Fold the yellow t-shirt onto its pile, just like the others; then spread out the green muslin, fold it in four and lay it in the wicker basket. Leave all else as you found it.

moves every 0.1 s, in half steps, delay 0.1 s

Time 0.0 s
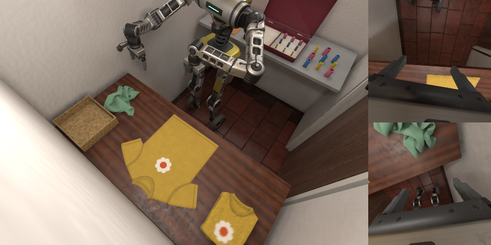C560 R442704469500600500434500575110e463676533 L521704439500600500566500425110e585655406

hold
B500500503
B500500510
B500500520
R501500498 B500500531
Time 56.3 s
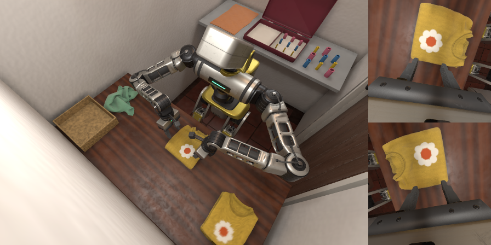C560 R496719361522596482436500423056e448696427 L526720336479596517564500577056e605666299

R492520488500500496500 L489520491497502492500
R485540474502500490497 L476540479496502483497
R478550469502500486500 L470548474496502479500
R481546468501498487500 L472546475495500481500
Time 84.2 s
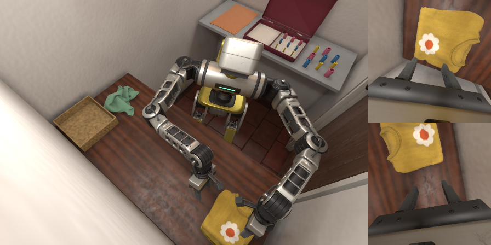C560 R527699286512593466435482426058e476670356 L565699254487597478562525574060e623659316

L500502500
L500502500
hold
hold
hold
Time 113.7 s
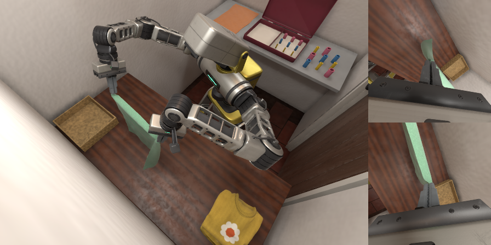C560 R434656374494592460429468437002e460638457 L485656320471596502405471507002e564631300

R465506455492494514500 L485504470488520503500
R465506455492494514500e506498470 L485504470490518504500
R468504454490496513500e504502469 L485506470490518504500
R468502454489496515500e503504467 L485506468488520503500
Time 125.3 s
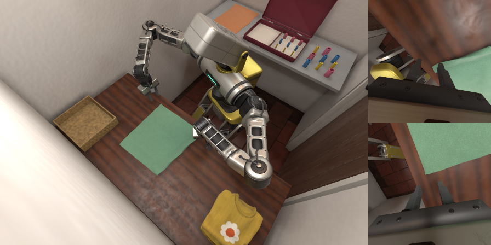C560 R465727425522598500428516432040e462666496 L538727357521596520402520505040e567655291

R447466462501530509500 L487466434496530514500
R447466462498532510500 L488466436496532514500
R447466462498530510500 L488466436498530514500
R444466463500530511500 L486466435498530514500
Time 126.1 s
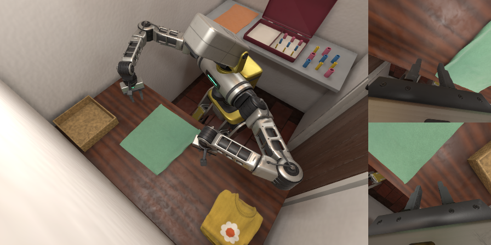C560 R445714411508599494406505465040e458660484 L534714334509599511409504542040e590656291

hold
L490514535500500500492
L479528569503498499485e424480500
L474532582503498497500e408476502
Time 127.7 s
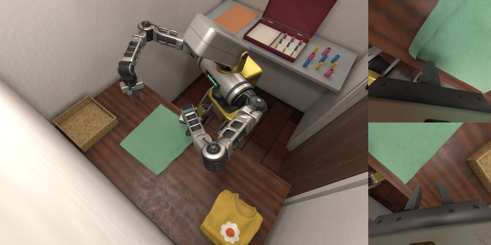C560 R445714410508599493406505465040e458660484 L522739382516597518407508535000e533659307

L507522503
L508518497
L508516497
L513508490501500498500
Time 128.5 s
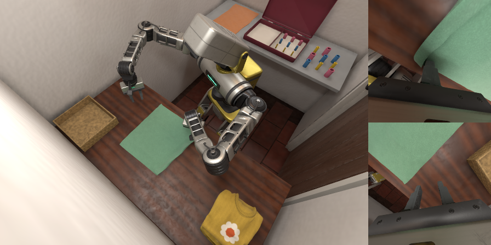C560 R445714411508599493406505465040e458660484 L527745379518596519407511535000e535664305

L522500479500500496500
L523500477500502496500e522492485
L523500477500502496500
L520500478502500496500
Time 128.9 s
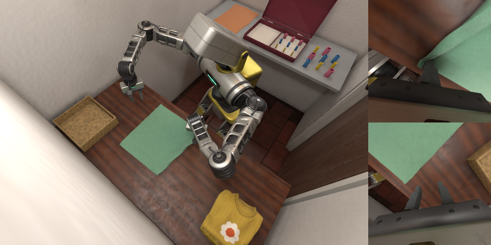C560 R445714411508599493406505465040e458660484 L532745375521596519407513535000e540663301

L522500479502500496500
L522500479500500496500
L521500481500500496500
L514500487
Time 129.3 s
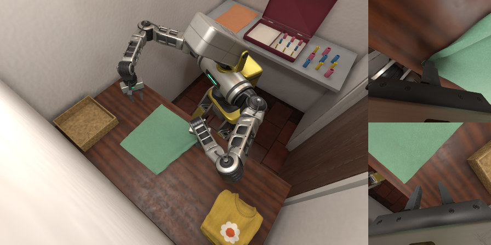C560 R445714411508599493406505465040e458659484 L536745370524595519408516535000e546663298

hold
L500500500
hold
hold
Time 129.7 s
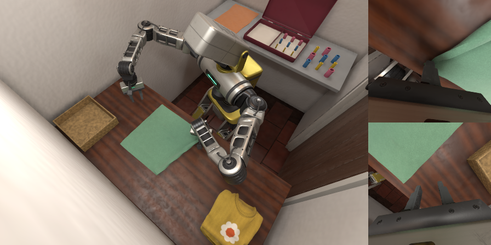C560 R445714411508599493406505465040e458659484 L538745368525595520408516536000e549663297

hold
L509500493498500495500
L518500484497502492500
L521500481497502492500
L519494480497502492500
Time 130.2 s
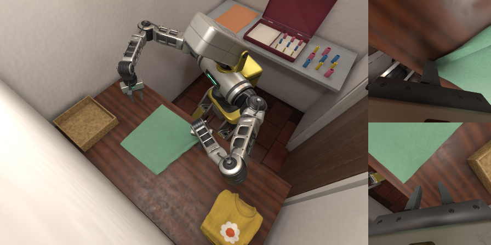C560 R445714411508599493406505465040e458659484 L539745367527595519408519535000e549663296

L505464472496504500500
L483436462497506512500
L453452456496510514500
L427482456495512511500e500476504
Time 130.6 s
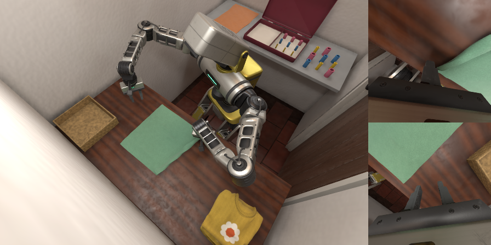C560 R445714411508599493406505465040e458659484 L541738361527595515409519538000e557657294

L412498456495510511500e483484510
L410498457495510511500
L411498458495510511500
L412498456495510511500
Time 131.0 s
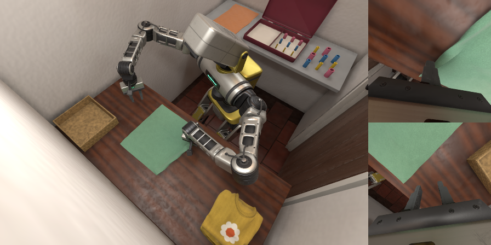C560 R445714411508599493406505465040e458660484 L524735351520597510411513544000e556654295

L412498456495512511500
L414498457495512511500
L414500457495510511500
L413500459495510511500e470500515
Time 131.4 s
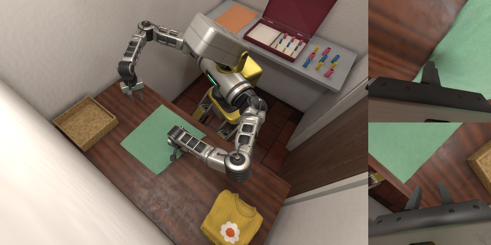C560 R445714411508599493406505465040e458660484 L505735342513599506415508552000e550654297

L413498459495510513500e466500518
L412498456495510513500e469504517
L412498456497510512500e466510518
L417504460497510512500
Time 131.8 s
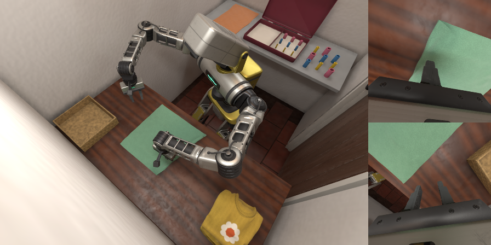C560 R445714411508599493406505465040e458660484 L488735334506600502418504557000e543655301

L435528470497510507500
L455552479498508504500
L476548490499506502500
L493530497
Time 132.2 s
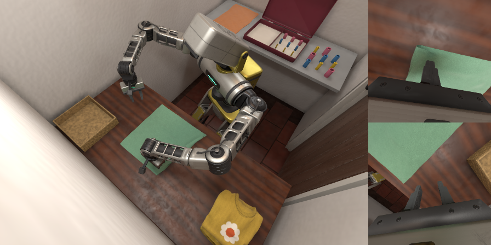C560 R445714411508599493406505465040e458660484 L471740326500600500423500563000e536661305

L500522500
L502520501
hold
L500504500
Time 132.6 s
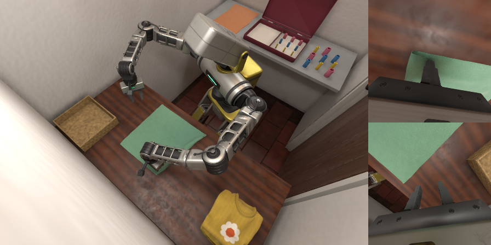C560 R445714411508599493406505465040e458660484 L470746325500600500424500564000e534664306

hold
hold
L508500492
L515500485
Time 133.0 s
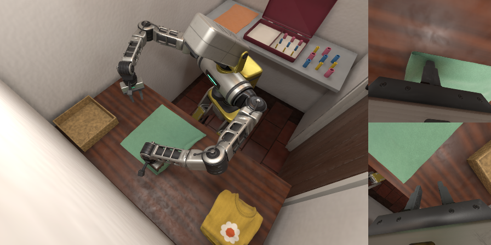C560 R445714411508599493406505465040e458660484 L470746325500600500424500564000e534664306

L519500480
L519500480
L519500480
L519500480
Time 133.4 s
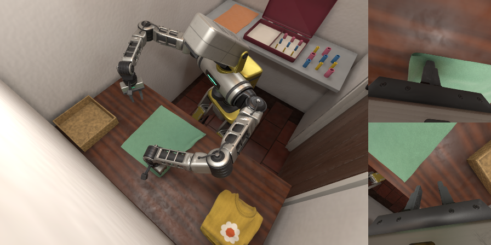C560 R445714411508599493406505465040e458660484 L474746321500600500423500564000e538664303

L519500480
L519500480
L519500482
L519502482
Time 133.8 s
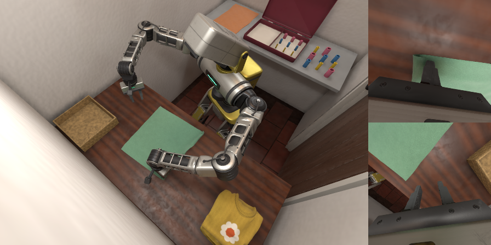C560 R445714411508599493406505465040e458660484 L479746317500600500423500564000e543663300

L511502489
hold
hold
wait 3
R500510470497514501500
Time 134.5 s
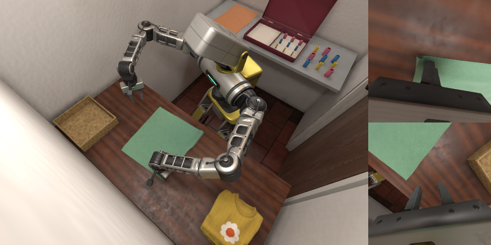C560 R445714411508599493406505465040e458660484 L481746315500600500423500564000e545663298

R503520438495528502500e487500453
R502524425497532503500e487498444
R501522426497532503500
R503524427495532502500
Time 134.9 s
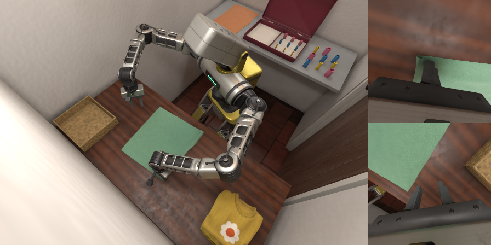C560 R445718400505599490402503481040e455660476 L481746315500600500423500564000e545663298

R503524427494532504500
R501522426494532504500
R500522428494532504500
R502524429494532504500
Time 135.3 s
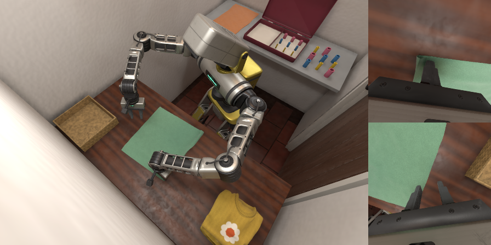C560 R445723384500599486400501505040e454662463 L481746315500600500423500564000e545663298

R503522427494534504500e504506439
R501522426494534504500e508506436
R500522428494532504500e511508433
R502524429494532504500
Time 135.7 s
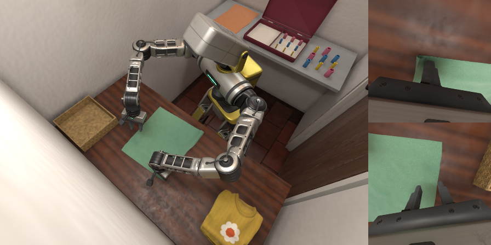C560 R446728368494598483404499530040e455664449 L481746315500600500423500564000e545663299

R500522428494532504500
R502522429495532502500
R501526431495530502500
R499542441495526502500
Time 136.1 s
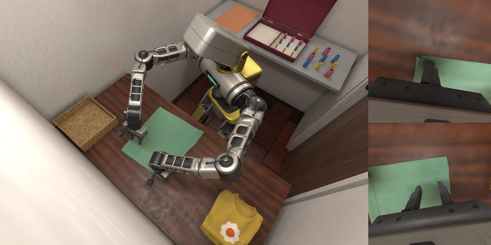C560 R446733353487597482414499552040e459667434 L480746315500600500423500564000e545663298

R495556455495520502500
R496548474
R497530492497502501500
R498518499
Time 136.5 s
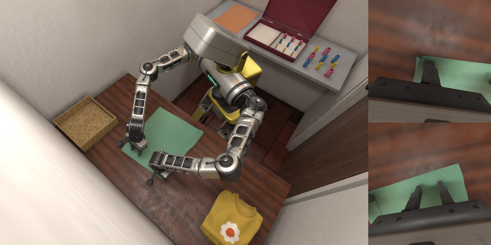C560 R445743343484597481423500564040e465674423 L480746315500600500423500564000e545663298

R499518502
hold
hold
hold
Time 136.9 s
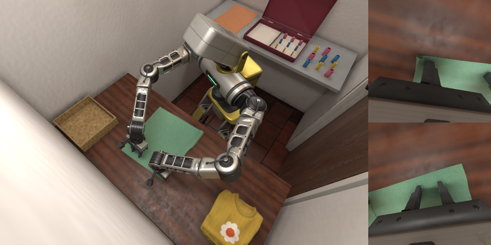C560 R445746343483597480423500564040e465676423 L481746315500600500423500564000e545663298

L508500492
L514500487
L518500484
R500502500 L518500484
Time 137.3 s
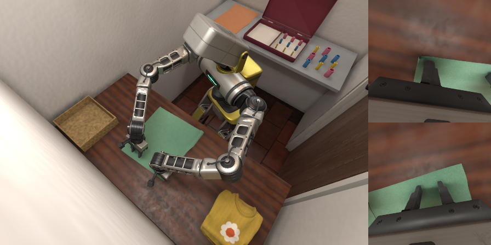C560 R445746343483597480423500564040e465676423 L482746314500600500423500564000e547663298

L518500484
L518502484
L515502485e513492495
L517500486
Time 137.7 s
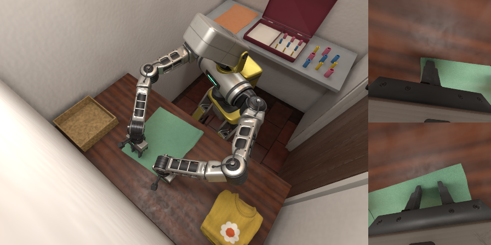C560 R445746343483597480423500564040e465676423 L485746311500600500423500564000e551663296

L518500484
L515502485
L508502491
L503500497
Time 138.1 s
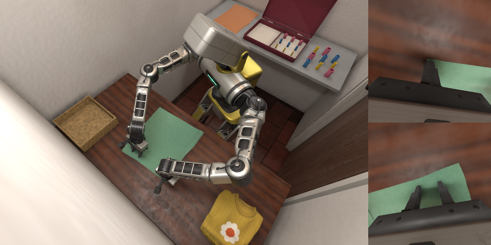C560 R445746343483597480423500564040e465676423 L489746307500600500423500564000e554662294

hold
hold
R501482509500500500497e492480509 L500480500497500501510
R503462519501500498500 L501460498497500501520
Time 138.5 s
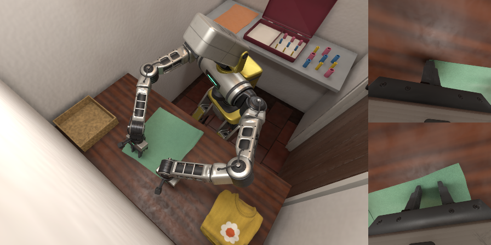C560 R445746343483597480423500564040e465676423 L490746306500600500423500564000e555662294

R501450522 L503448499497500503500
R504454526503500497500 L499454502497498503500
R516472548507500494500 L470472520495498507500
R530490573509498493500 L439490541494498508505
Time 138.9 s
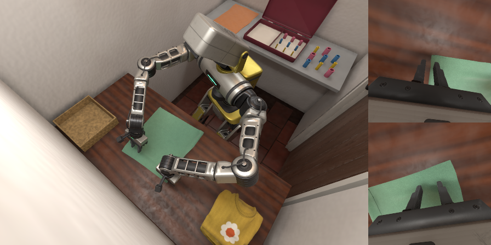C560 R446737348484597481423500564037e461670429 L490737306498600497423500564020e558657294

R532498588510496491500 L423498554492496509500
R532498588510496491500e478484567 L423498554492496509500
R535498587512496492500e484482563 L425498553492496509500
R537500587513496490500e488488560 L426498551491496511504
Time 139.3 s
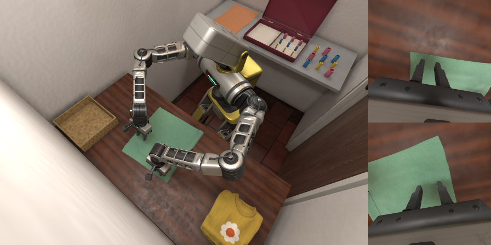C560 R452735362489598486422500562037e456667442 L477735315492599493422499562025e545657299

R534500588511496489500e490492565 L425498553493496512500
R534498588511496489500 L423496552493496512500
R534498588512496492500 L425498553493496510500
R534498588512496492500 L425498553492496509505
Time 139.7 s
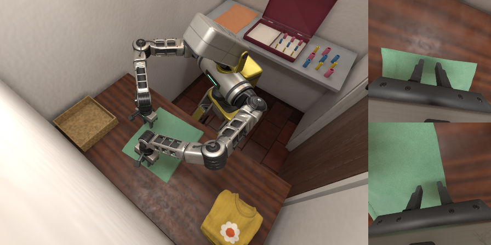C560 R460735384497600495420500560037e454664456 L459735328484598486420496560029e531657309

R534498588511496489500 L423496552491496511500
R534498588511496489500 L425496553493498512500
R535498587512496492500e508492558 L426498551493498510500
R535504582512496492500e510494554 L427502549492496509500
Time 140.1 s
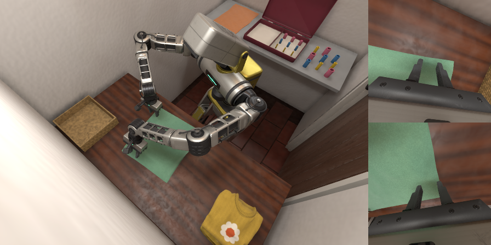C560 R467734403503600503418501557037e454664471 L443734339477595480419493558034e519660323

R527528559510496491500e506510531 L442528538492496508500
R518552534508496492500 L459552524494496504503
R511548511504496495500 L477550508
R503532503 L493530501
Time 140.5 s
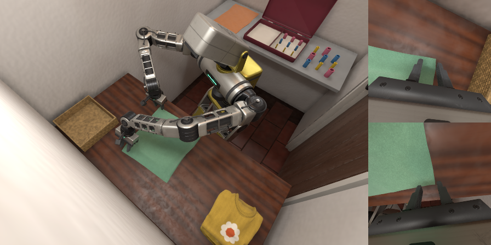C560 R473740416508599510416501555037e456665478 L430740348474593474417492556037e510668340

R500524500 L501520498499500502500
R500522500 L501520498
R500514500 L498514499
hold
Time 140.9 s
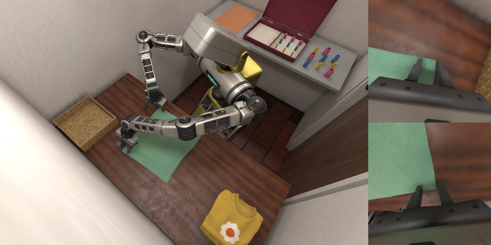C560 R474746416509599511416502554037e455669477 L429745348473593474417492555037e510672343

hold
R498502499502500501500 L500506500494498493500
R498504499503500503495 L500506500490496487494
R501504498 L502506501493498491500
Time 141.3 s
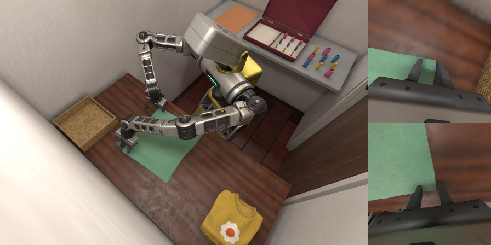C560 R474746416509599511416501554037e455669477 L429745348475593471417495555037e509673345

R503504499502500501492 L504504500497500497494
R503504497 L506502496
R503504497500500500495 L506504496500500500495
R505504498
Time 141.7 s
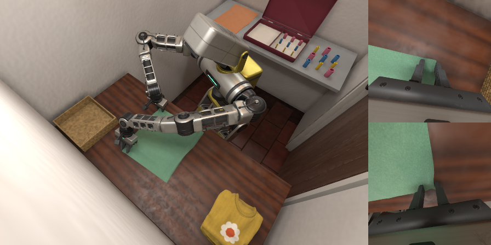C560 R474746416508599512416500554027e455669476 L430746348479592468416500554026e508674349

R505504498500500500495 L503504497501500498496
R505504498 L506504496
R503504497500500500496 L506504496501500498495
R505504498 L506504496
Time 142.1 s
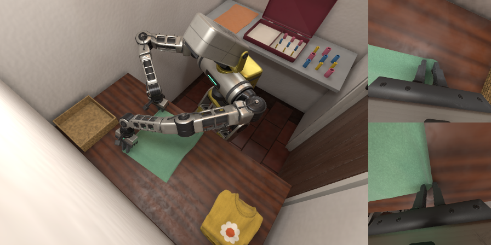C560 R475746415507599511416500554016e455669475 L430746347479593468416500554018e509674347

R505504498500500500497 L504504495500500500496
R505504498 L504504495
R505504498503500499497 L504504495500500500497
R505504498 L506504496
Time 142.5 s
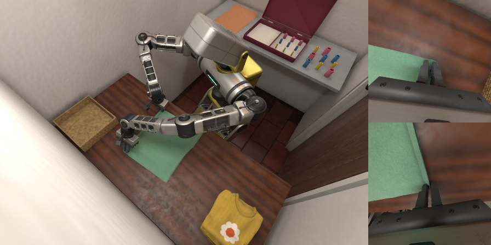C560 R476746415507599511416500554009e455669475 L431746347479593468416500555009e509673345

R503504497501500498504 L507506494
hold
R503504499500500500500
L501506498501498498507
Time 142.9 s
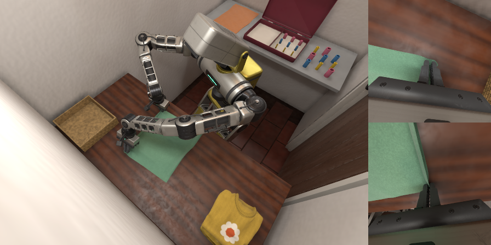C560 R476746414508599512416500554004e455669474 L432745346479592468416499555006e509672344

R500504500500500500495 L501506498501498498490
R500504500
hold
hold
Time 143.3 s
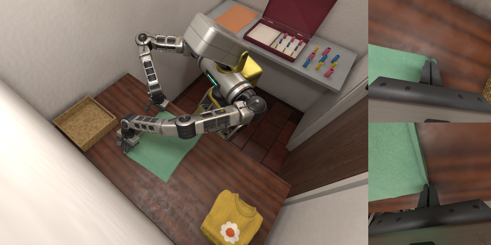C560 R476746414507599512416500554002e455669474 L432745346479593468416499554002e509672344

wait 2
R507486494 L508488492
R514466488 L514470487
R517454486 L515456485
R519454486 L517456486
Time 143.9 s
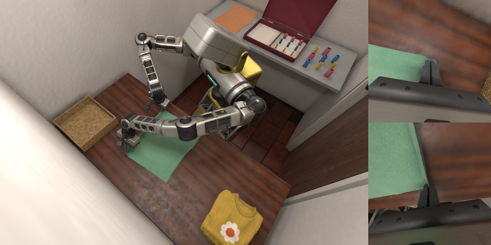C560 R478741412507599512416500554002e454668473 L434741344479593468416500554002e510669341

R527452477502502496500e497472471 L525454478501502498500e516452461
R536450466503502493500 L532450470501504498500
R541448461504502491500 L535446465
R542448462503504488500 L535448465503504499500
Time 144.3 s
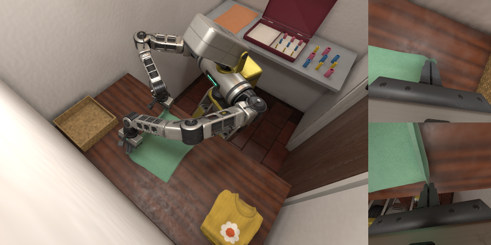C560 R484732408510599513416501555002e454662467 L439732340479593469417500555002e514660332

R542448462502506490500 L535448465
R541448461504504491500 L536448466501504498500
R541448461504504491500 L536448467
R542450462502504490500 L534448467501502498500
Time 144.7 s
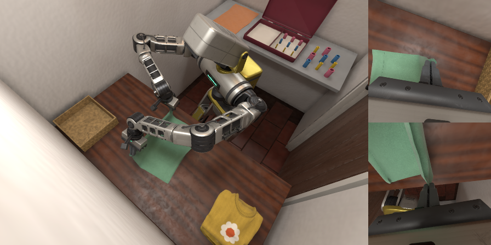C560 R494719398518597515419506558002e454658457 L447719332479593471418500558002e522651321

R542448462502504490500 L535448465503504499500
R541448461502504490500e513472453 L535448465
R541448459504504491500e513476453 L536448466501504498500
R542448462504504491500e516480452 L534448467501504498500
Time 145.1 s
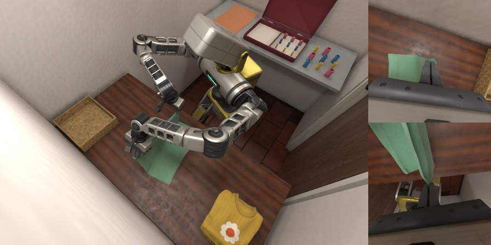C560 R503708390525595516421511560002e456653447 L455708324478594472419499559002e531644313

R542448462502504490500e517482455 L534448467
R540448463502504490500e518482458 L534448467503502499500
R534446467502502490500e517482466 L530444471500504500500
R527444472501502492500e517476475 L523442477
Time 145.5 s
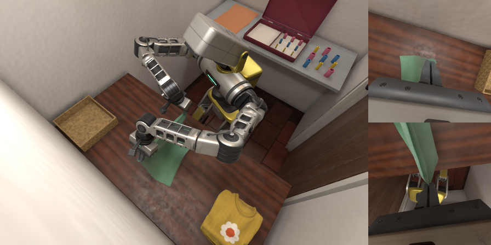C560 R512696382532593518423515563002e460649437 L462696317478594474421499561002e541639308

R525442478501502492500 L519442480
R525442478499502491500 L520442478498500499500
R524442475499502491500 L520440478497502501500
R524440475501502492500 L519440480
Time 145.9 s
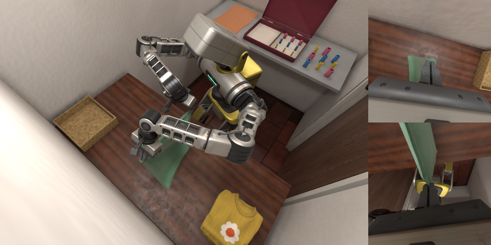C560 R517684376538591518425519564002e464644431 L467684313478594473422499562002e547634306

R525440476501504492500 L521442481
R525442476501504492500 L522442479498502499500
R525442478501502492500 L520440478
R525442478501502492500 L520440478497502501500
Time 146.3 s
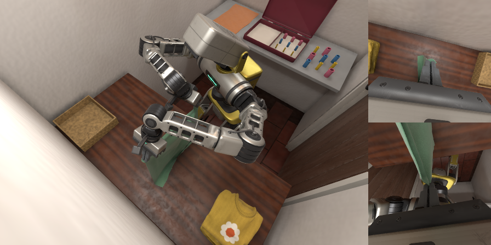C560 R522671371544588518428523565002e469640426 L471671308477593472423500563002e552631305

R523442477501502492500 L519442480
R523446477499502491500e528474479 L519446482
R514466487e517482490 L512466488
hold
